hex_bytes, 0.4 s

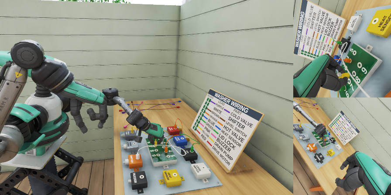R -146 216 407, 1 100 0, 84 -1 54, 15, tips 15 26 125, 15 68 125, 7 44 74, -10 40 66, -21 39 59. L 48 511 775, -1 90 43, -100 0 -2, 2, tips 16 -35 124, 16 -59 126, 7 -45 63, -10 -43 56, -22 -42 51. Base. Camera 594, 0 32 95, 100 0 0

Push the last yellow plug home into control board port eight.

800800800800800800D6D8008008008008008008008008008008008008008008008117FA820800800800FFF7FE83480D7F87CE819800800800800800800800800800800800800
